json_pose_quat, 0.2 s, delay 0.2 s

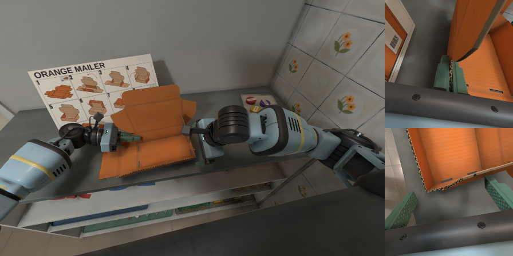R 445 -88 83, 39 32 -86, 91 2 42, 110. L 565 128 41, 4 -94 -33, -100 -6 4, 2. Base. Head -12 48. Camera 162 -16 507, 65 -14 -75, -21 -98 0
{"right": {"position": [0.445, -0.088, 0.083], "rotation": [0.038, 0.652, 0.712, 0.258], "gripper": 0.110}, "left": {"position": [0.565, 0.128, 0.041], "rotation": [0.407, 0.601, -0.552, 0.410], "gripper": 0.002}, "base": [0.000, 0.000, 0.000], "head": [-0.207, 0.843]}

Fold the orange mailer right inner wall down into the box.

{"right": {"position": [0.464, -0.074, 0.074], "rotation": [0.119, 0.643, 0.713, 0.253]}, "left": {"position": [0.566, 0.128, 0.039], "rotation": [0.404, 0.602, -0.553, 0.411], "gripper": 0.001}}
